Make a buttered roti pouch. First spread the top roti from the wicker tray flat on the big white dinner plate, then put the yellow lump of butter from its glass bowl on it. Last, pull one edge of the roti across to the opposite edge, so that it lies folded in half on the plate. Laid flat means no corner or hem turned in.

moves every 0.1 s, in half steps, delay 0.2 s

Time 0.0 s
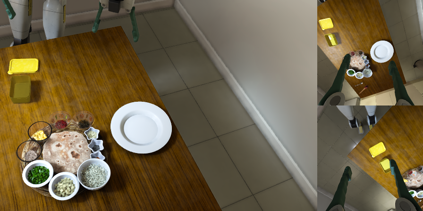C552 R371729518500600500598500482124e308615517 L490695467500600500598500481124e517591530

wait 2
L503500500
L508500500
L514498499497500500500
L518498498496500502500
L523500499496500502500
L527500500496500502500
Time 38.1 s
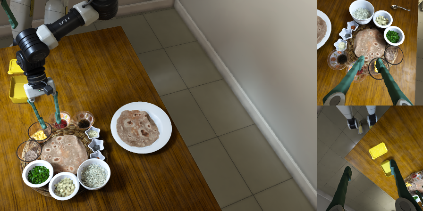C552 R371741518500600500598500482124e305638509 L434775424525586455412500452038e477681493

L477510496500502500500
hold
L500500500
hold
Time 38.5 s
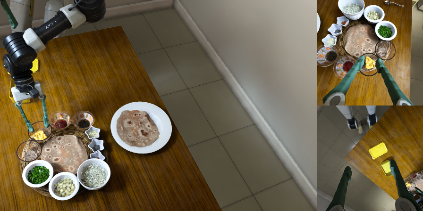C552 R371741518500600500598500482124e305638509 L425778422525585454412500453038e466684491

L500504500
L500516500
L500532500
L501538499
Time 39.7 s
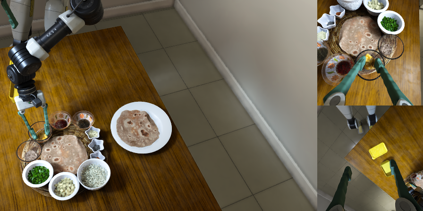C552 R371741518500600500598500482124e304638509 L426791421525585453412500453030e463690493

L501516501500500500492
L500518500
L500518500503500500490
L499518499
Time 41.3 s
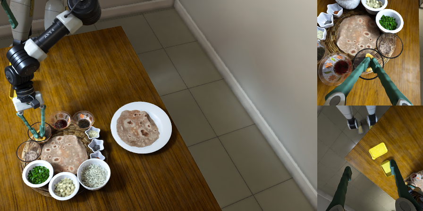C552 R371741518500600500598500482124e304638509 L424792421524585454411500454003e461690493

L503488500
L504482501
L504478501
L503478500
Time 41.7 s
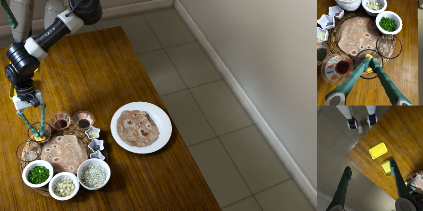C552 R371741518500600500598500482124e304638509 L425789421524585454411500454000e462689493

hold
L499498501
hold
hold
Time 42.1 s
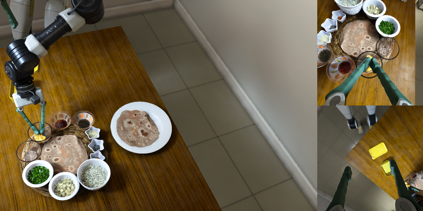C552 R371741518500600500598500482124e304638509 L425786421524585454411500454000e464688492

L500500500500500500536
hold
hold
hold
hold
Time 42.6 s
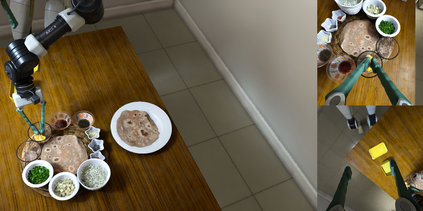C552 R371741518500600500598500482124e304638509 L425786421524585454411500454012e464688492

hold
hold
hold
L500506497
L500512494
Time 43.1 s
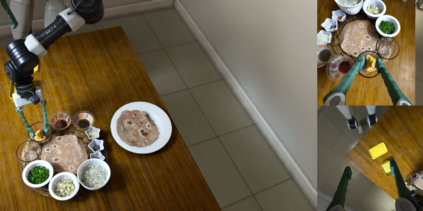C552 R371741518500600500598500482124e304638509 L425786421524585454411500454036e464688492

L500516497
L501518499500500500496
L500518500
L500516500499500501493
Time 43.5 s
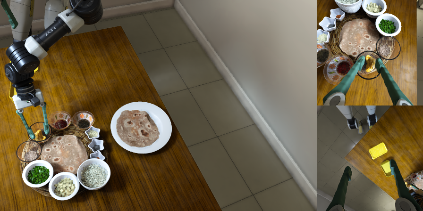C552 R371741518500600500598500482124e304638509 L425788420524585454411500453036e463688493

L501514501
L501512501500500500496
L500512500
L501512501500502500496
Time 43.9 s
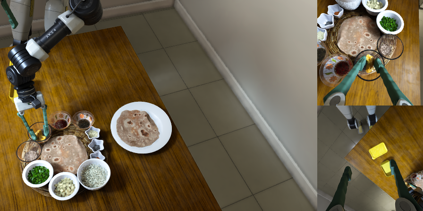C552 R371741518500600500598500482124e304638509 L425792420524585454412500453026e463690493

L501512501
L504514501
L503512503501500499490
L506512502501500499490
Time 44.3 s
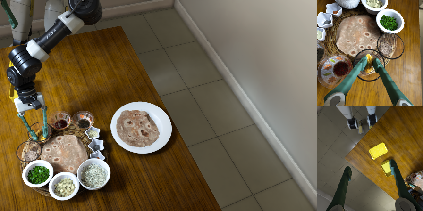C552 R371741518500600500598500482124e304638509 L425793420524585453411499454020e462690494

hold
L504512501
hold
hold
L504510501503500500494
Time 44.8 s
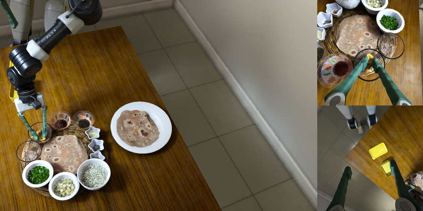C552 R371741518500600500598500482124e304638509 L425793420524585453411499454013e462691494

L504508501503500500493
L503506500501500499493
hold
L504506501500500500495
L504506501500500500495
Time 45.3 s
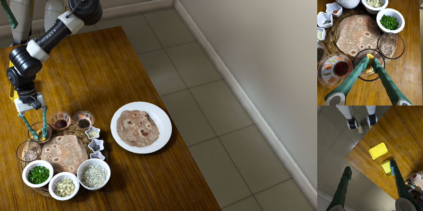C552 R371741518500600500598500482124e304638509 L425793420524585453411500454009e462690493

L504504501
L506502502
L506500502
L506496502
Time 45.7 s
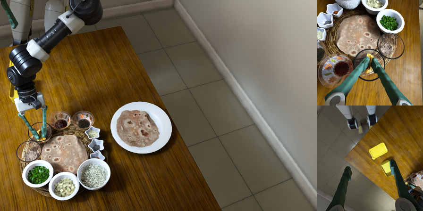C552 R371741518500600500598500482124e304638509 L425793421524585453411500454006e463690494

L504492501
L503490500
L501494501
hold
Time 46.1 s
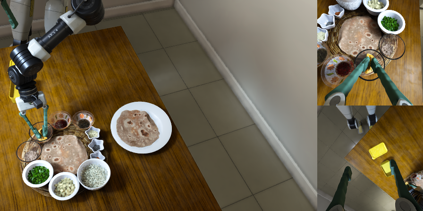C552 R371741518500600500598500482124e304638509 L426792421524585453411500454005e464690493

L500500500
hold
L500496500
L500480500
L500458500
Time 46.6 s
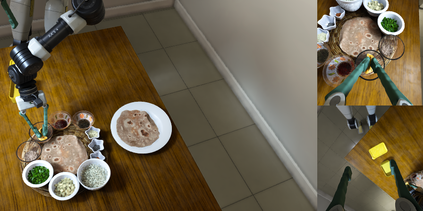C552 R371741518500600500598500482124e304638509 L427791421524585453411500454004e465689493

L504432501
L514418502503502500500
L547436504503510500500
L581466508501520499500
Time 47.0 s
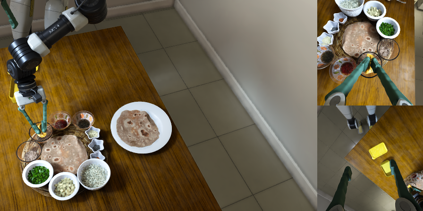C552 R371741518500600500598500482124e304638509 L427779421523585453411499455004e470684492

L600490514500524500500
L603500514499526501500
L603504514501526501500e615466554
L603504514501526501500e604464558
